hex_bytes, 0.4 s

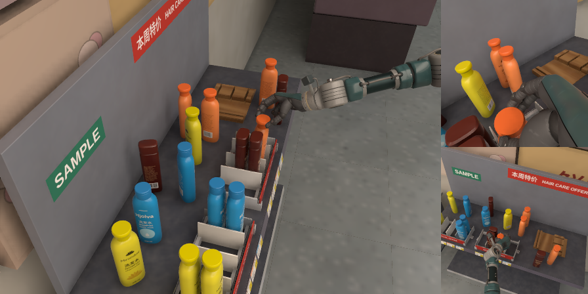R 146 767 1017, -69 66 -31, -42 -1 91, 35, tips 15 22 124, 24 73 125, 6 72 125, -10 42 56, -22 42 51. Base. Camera 975, 1 65 76, 100 -1 0

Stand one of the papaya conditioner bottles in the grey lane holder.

7DF82081A820805823C8B8077E280E7FD812805800800800800800800800800800800800800
